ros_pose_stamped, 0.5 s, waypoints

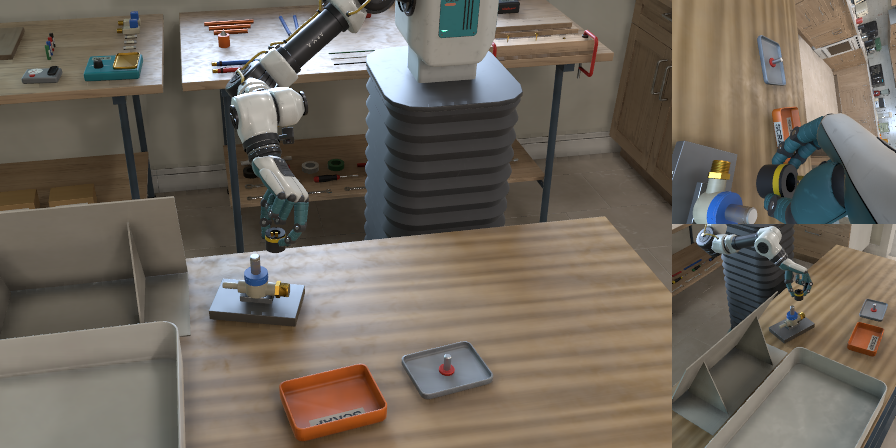R 515 -457 156, 34 -32 -88, 69 72 0, 27, tips 15 25 124, 24 67 125, 5 68 124, -10 43 56, -22 42 51. Base. Camera 1708 -554 945, -83 14 -54, 17 99 0
pose: {position: {x: 0.5146, y: -0.4571, z: 0.1562}, orientation: {x: 0.362, y: 0.901, z: -0.090, w: 0.222}}
gripper: {position: 0.0269}
thumb: {thumb_x: 0.0147, thumb_y: 0.0254, thumb_z: 0.1239}
index: {index_x: 0.0239, index_y: 0.0669, index_z: 0.1249}
middle: {middle_x: 0.0047, middle_y: 0.0678, middle_z: 0.1245}
ring: {ring_x: -0.0100, ring_y: 0.0426, ring_z: 0.0561}
little: {little_x: -0.0220, little_y: 0.0423, little_z: 0.0508}
base: {forward: 0.0000, left: 0.0000, turn_left: 0.000}

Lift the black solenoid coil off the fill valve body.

pose: {position: {x: 0.5267, y: -0.3606, z: 0.1075}, orientation: {x: 0.289, y: 0.931, z: -0.070, w: 0.209}}
gripper: {position: 0.0123}
thumb: {thumb_x: 0.0194, thumb_y: 0.0661, thumb_z: 0.1053}
index: {index_x: 0.0208, index_y: 0.0460, index_z: 0.1176}
middle: {middle_x: 0.0049, middle_y: 0.0476, middle_z: 0.1155}
ring: {ring_x: -0.0101, ring_y: 0.0428, ring_z: 0.0560}
little: {little_x: -0.0217, little_y: 0.0423, little_z: 0.0507}
base: {forward: 0.0000, left: -0.0001, turn_left: 0.000}
